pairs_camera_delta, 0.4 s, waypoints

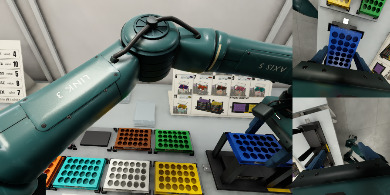R 431 197 192, -1 78 62, -4 62 -78, 104. L 294 124 352, -4 78 62, 6 -62 79, 80. Base. Head 21 39. Camera 446, 0 -78 -62

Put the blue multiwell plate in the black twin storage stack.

R: position x=+0 y=+0 z=+0 | L: position x=+0 y=+48 z=+38 rotation rx=+0.5 ry=+0.1 rz=-0.1 grip=-10 | base forward=+0 left=+0 turn_left=+0.0
